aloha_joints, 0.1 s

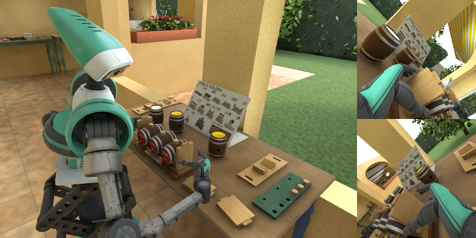R joints 4 44 -14 108 126 -48 -2, 418 -96 104, -30 95 -11, 95 30 0, 96, tips 15 -12 123, 24 104 125, 6 106 126, -10 40 66, -22 40 59. L joints -43 11 34 120 134 -59 -17, 289 281 94, 32 -95 1, -95 -32 -3, 96, tips 15 13 122, 21 -107 123, 4 -108 124, -13 -108 121, -28 -103 103. Torso joints 206. Base. Camera 60 -865 712, 32 84 -44, 94 -35 2
[-0.758, 0.195, 0.601, 2.097, 2.332, -1.029, -0.292, 1.00, 0.015, 0.013, 0.122, 0.021, -0.107, 0.123, 0.004, -0.108, 0.124, -0.013, -0.108, 0.121, -0.028, -0.103, 0.103, 0.074, 0.773, -0.246, 1.881, 2.192, -0.838, -0.033, 1.00, 0.015, -0.012, 0.123, 0.024, 0.104, 0.125, 0.006, 0.106, 0.126, -0.010, 0.040, 0.066, -0.022, 0.040, 0.059, 0.206, 0.000, 0.000, 0.000]

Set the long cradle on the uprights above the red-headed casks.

[-0.774, 0.217, 0.637, 2.087, 2.372, -1.047, -0.290, 1.00, 0.015, 0.013, 0.122, 0.021, -0.106, 0.123, 0.004, -0.107, 0.125, -0.013, -0.108, 0.121, -0.028, -0.106, 0.102, 0.074, 0.776, -0.245, 1.886, 2.192, -0.836, -0.029, 1.00, 0.015, -0.012, 0.123, 0.024, 0.106, 0.125, 0.006, 0.105, 0.126, -0.010, 0.040, 0.065, -0.022, 0.040, 0.059, 0.205, 0.000, 0.000, 0.000]
